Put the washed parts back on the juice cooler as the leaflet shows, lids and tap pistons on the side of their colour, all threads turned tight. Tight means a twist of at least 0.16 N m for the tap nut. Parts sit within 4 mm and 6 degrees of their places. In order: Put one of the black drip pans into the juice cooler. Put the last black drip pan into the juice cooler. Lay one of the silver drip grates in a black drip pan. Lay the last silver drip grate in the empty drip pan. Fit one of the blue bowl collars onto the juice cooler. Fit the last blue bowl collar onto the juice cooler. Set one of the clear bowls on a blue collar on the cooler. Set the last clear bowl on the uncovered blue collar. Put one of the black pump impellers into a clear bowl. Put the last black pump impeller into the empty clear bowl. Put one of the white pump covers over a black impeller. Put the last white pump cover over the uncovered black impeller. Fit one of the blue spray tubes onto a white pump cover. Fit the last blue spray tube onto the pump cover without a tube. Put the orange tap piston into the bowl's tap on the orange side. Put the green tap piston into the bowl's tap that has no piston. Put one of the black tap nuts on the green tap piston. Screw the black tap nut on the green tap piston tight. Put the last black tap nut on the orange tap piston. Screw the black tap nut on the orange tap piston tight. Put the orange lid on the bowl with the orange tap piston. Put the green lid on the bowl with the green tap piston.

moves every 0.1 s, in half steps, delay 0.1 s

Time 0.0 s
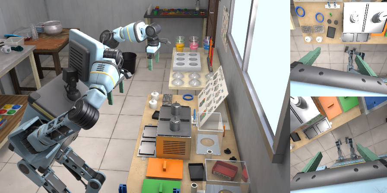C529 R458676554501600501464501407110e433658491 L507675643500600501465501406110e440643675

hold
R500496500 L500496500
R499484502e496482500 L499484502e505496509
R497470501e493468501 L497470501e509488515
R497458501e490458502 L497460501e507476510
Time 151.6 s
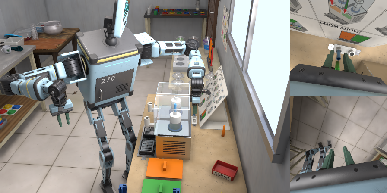C529 R385721565500600499414499449029e314674594 L574767655500600500487500401030e573678724

L500508500
hold
hold
L500500500499500502470
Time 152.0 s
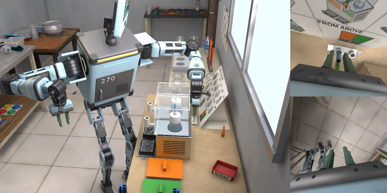C529 R385721565500600499414499449029e314674594 L574769655500600500487500401030e573679724

hold
hold
hold
L500494500
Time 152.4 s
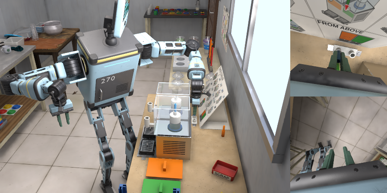C529 R385721565500600499414499449029e314674594 L574769655499600499487499401011e573679724

L500474500
L500448500
L500422500
L500404500
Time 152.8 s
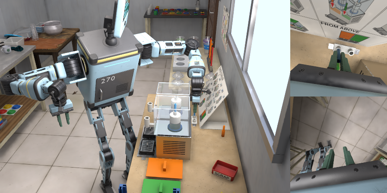C529 R385721564500600499414499449029e314674594 L574763655500600499487499401011e573677726

L500398500
L500398500
L500398500
L498398499
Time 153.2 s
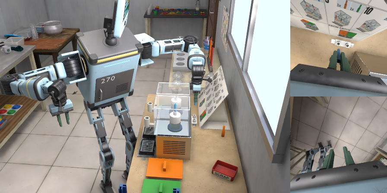C529 R385721565500600499414499449029e314674594 L574741655500600499487499401011e571673732

L494402493
L489406484e507480484
L484406477e511474470
L479404473
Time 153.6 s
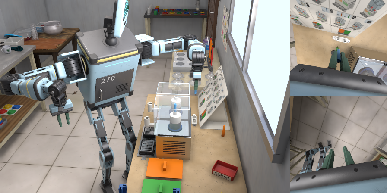C529 R385721565500600499414499449029e314674594 L573719654500600499487499401011e572670731

L477406472
L478406471
L475412467
Re498500499 L469424462e505462443
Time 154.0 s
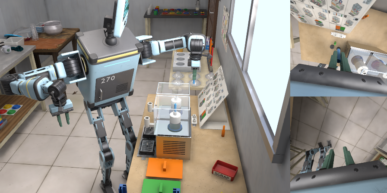C529 R385721565500600499414499449029e314674594 L568698648500600499487499401011e574664722

L456446446e503458434
L444466429e502466420
L436484422e498470411
L435496419
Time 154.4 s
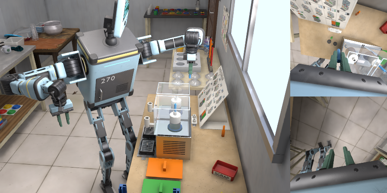C529 R385721565500600499414499449029e314674594 L559685636500600500487500401011e575656707

L436508422
L439518425
L451538439
L465556456
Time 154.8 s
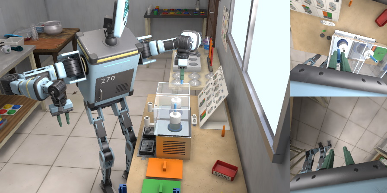C529 R385721564500600499414499449029e314674594 L544687617500600500487500401011e572653684

L484562477
L496556494
L500532500
L500510500
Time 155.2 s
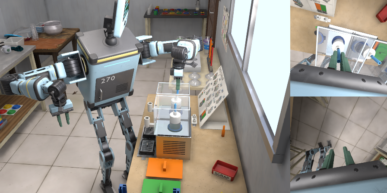C529 R385721564500600499414499449029e314674594 L540698613500600500487500401011e573657681

hold
hold
L494510504
L488520503500498500500e499500497
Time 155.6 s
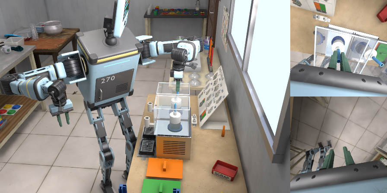C529 R385721564500600499414499449029e314674594 L540700613500600499487499401011e573657681

L490522502
L497520501
L500522500
L500522500
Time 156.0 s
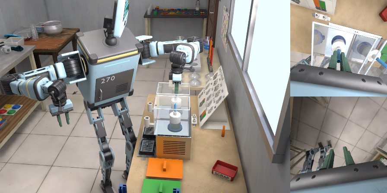C529 R385721564500600499414499449029e314674594 L539705613500600499488499401011e573658682

L500516500
L500510500
hold
hold
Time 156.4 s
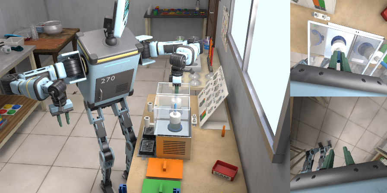C529 R385721565500600499414499449029e314674594 L539708613500600499488499401011e573660682

L500500500500500500515
hold
hold
hold
L500496500
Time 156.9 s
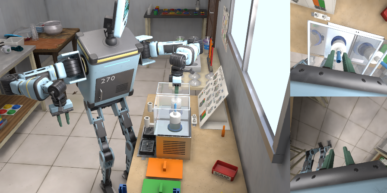C529 R385721564500600499414499449029e314674594 L539708613500600499488499401026e573660682

L500472500
L505448498500500500504
L528436497501500498500
L555438494501500494500
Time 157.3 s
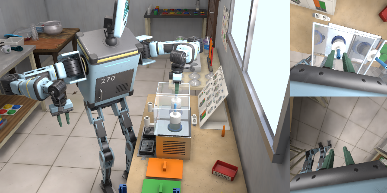C529 R385721564500600499414499449029e314674594 L539702613500600499488499401026e573658682

L583460491500500491500e501480513
L601480490499500488500
L610496488499500488500
L610508488499500488500
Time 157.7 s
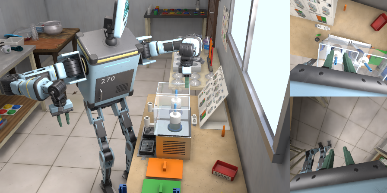C529 R385721565500600499414499449029e314675594 L556693611506600499488500401030e573654684

L603530489499500488500
L594550489499500488500
L585566490499500488500e505524504
L581574490499500488500e504524502
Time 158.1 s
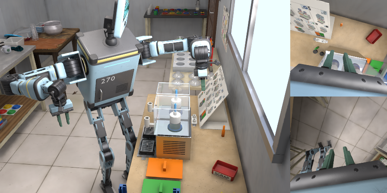C529 R385721565500600499414499449029e314675594 L578698609513599498488500401030e574658685

L578578491498500490500e503530497
L578580491498500490500e502532490
L578578491498500490500e500530485
L572580490499500493500e497532481
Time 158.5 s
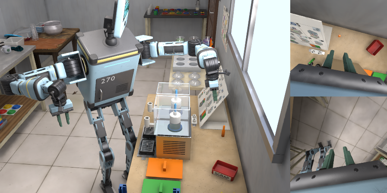C529 R385721565500600499414499449029e314674594 L596714607520598497488500401030e574664684

L552586492499500493500e498538486
L530596496e498540486
L521602496e495542487
L517602497499502497500e494542484
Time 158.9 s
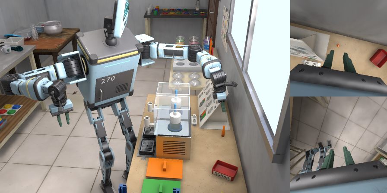C529 R385721564500600499414499449029e314674594 L608733606525597497488500401030e574672680

L512592499
L510566498499500497500
L505534498
hold
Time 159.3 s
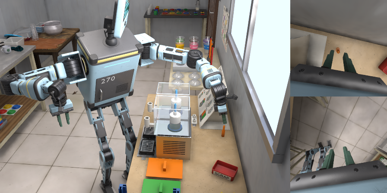C529 R385721564500600499414499449029e314675594 L612752605526597497487500401030e572680677

hold
L498522499
L498544499499500502500
L498548499
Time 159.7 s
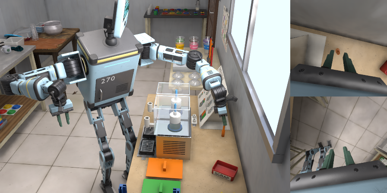C529 R385721565500600499414499449029e314674594 L612755605526596497488500401030e572682676

L501534498
L500522500
L500512500
hold
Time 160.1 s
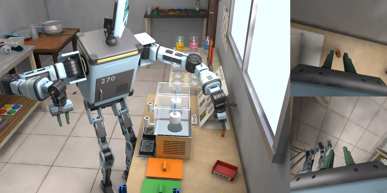C529 R385721564500600499414499449029e314675594 L611764605525597496488500401030e570686674

hold
L500500500500500500470
hold
hold
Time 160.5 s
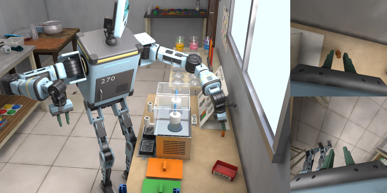C529 R385721564500600499414499449029e314675594 L612764605526597496487500401026e570686674

hold
L500496500
L500472500
L500444500e509468515
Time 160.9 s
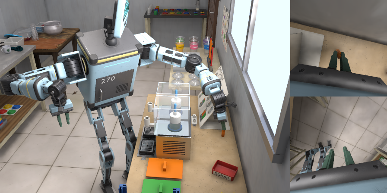C529 R385721564500600499414499449029e314675594 L612764605526597496487500401010e570686674

L498418499e511454516
L497402501500500500500
L498394499
L499396502
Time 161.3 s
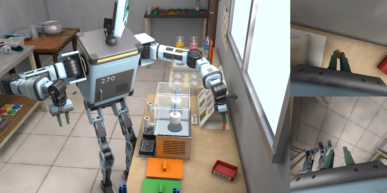C529 R385721564500600499414499449029e314674594 L611747605526596496487499401010e573678678

L493402501
L484410502e502458510
L465414504e502458514
L447416507e503462519
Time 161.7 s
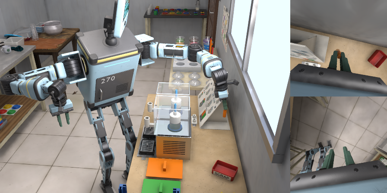C529 R385721565500600499414499449029e314674594 L609725605526597496487499401010e574669681

L439418508e502468516
L438416507e499464513
L436416507
L436416507
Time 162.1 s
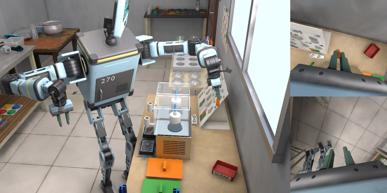C529 R385721565500600499414499449029e314674594 L597707607526596496487499401010e574661685

L436418507
L436416507
L431422507e489462495
L426434509e488460493
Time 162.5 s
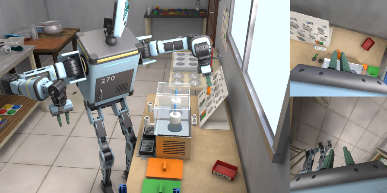C529 R385721564500600499414499449029e314674594 L582688608526596496487499401010e573653685

L414456512e486454498
L403474512e483450499
L397490511e483458495
L394492512e484468486
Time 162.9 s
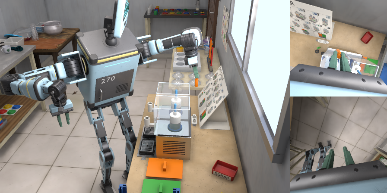C529 R385721565500600499414499449029e314674594 L563678611526596496487499401010e570643684

L396496513e484476477
L397494511e480474471
L395494510
L394494512
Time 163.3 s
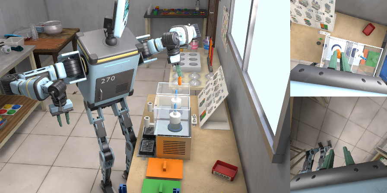C529 R385721565500600499414499449029e314674594 L540676613526596496487499401010e566637680

L396494513
L396498513
L399512510e460472456
L408532510
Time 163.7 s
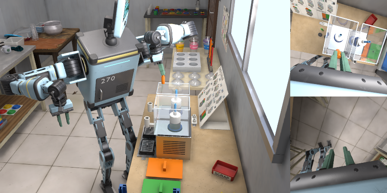C529 R385721565500600499414499449029e314674594 L517675616526596496487499401010e558631670

L435554508
L465574504
L488592501
L497598501
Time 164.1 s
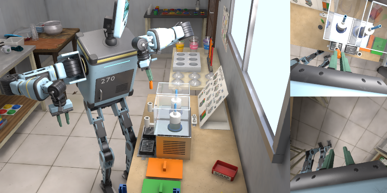C529 R385721565500600499414499449029e314675594 L502686618526596496488499401010e553630661

L500586500
L498566499e501524483
L500534500e499508493
L500510500e503504499
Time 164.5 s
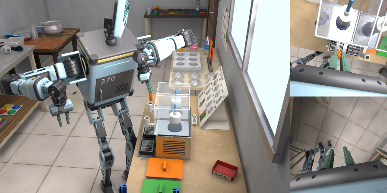C529 R385721564500600499414499449029e314674594 L502705618526597496488499401010e554638656

hold
hold
L496508500
L492516503
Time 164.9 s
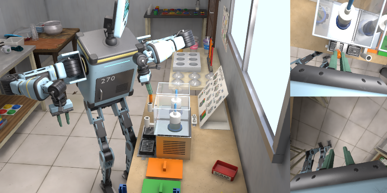C529 R385721564500600499414499449029e314674594 L502706618526597496487499401010e554639656

L495518502
L497516501
L500510500
hold
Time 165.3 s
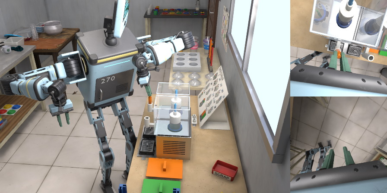C529 R385721564500600499414499449029e314674594 L501710618526597496487499401010e553641654

L500500500
hold
L500504500
L500522500
L500540500
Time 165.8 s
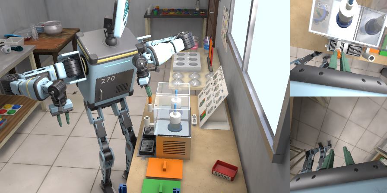C529 R385721565500600499414499449029e314674594 L501711618526597496487499401010e554641654

L500544500
L500536500
L500524500
L500514500500500500515
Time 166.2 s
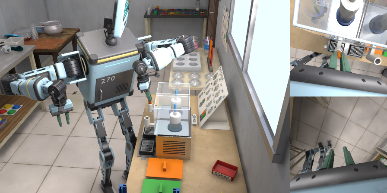C529 R385721564500600499414499449029e314674594 L501720618526597496487499401010e554647651

hold
hold
hold
R503498497 L500494500
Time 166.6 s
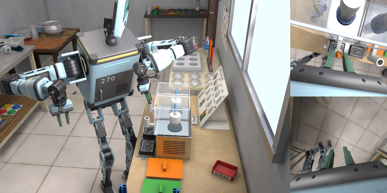C529 R385721564500600499414499449029e314674594 L501721618526597496487500401025e554647650

R519492482498504499500 L500472500
R537484466496508498500 L500444500
R555476450495512498500 L500418500e498450525
R569472439495514498500 L504404502500502500500
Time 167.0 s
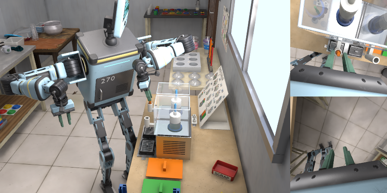C529 R389719561501600497413499451029e317672589 L501715618526597496487499401025e554644652

R574468432493514497500 L513410510501508503500
R574468432493514497500e567458442 L528426521502516505500
R575468435493514497500e567456449 L551444538503530508500
R575468435493514497500e569458454 L570458550504542511500
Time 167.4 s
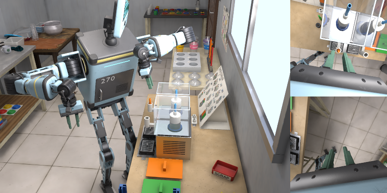C529 R405712547503600493408500461029e330663575 L503695620523597495481499402025e556635662

R573470434493516497500e571466457 L577468558505546513500
R574468432491516496500e573468463 L580468562506546511500
R572468431490514498500 L578468561509548510500
R571470433492514499500 L578470561509548510500
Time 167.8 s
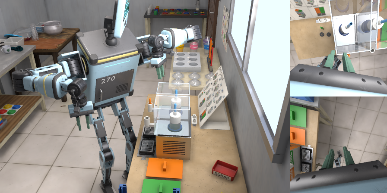C529 R424704530504599487404500473029e351653563 L522686634511599492446499416025e572645694

R571468433492514499500 L578470561509548509500
R571468433492514499500 L576470560512546507500e507530584
R572468431492516499500 L565474551510540507500
R572470431492516499500e594482489 L548480539507530503500
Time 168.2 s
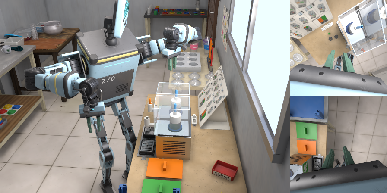C529 R438698518503598482402500483029e366650559 L536680646503600496422499437025e574651710

R571470433490514498500e599482494 L528490521505516502500
R569468434490514498500e603486500
R557474444494512499500
R543484458496508500500 L498500499501500498500
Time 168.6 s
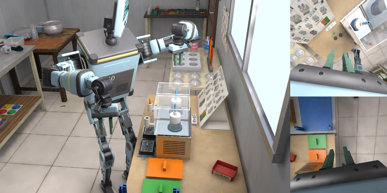C529 R455691502502597476400501495029e393646558 L543678652499600499414499448025e574654716

R521490477496504500500
R505496493
hold
hold
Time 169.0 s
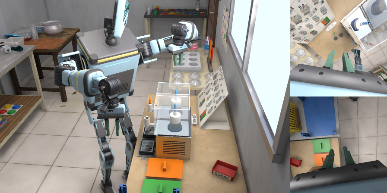C529 R460689498501597475400501498029e399647559 L543677652500600500414500449025e574653715

hold
B497501505
B492504515
B487507526
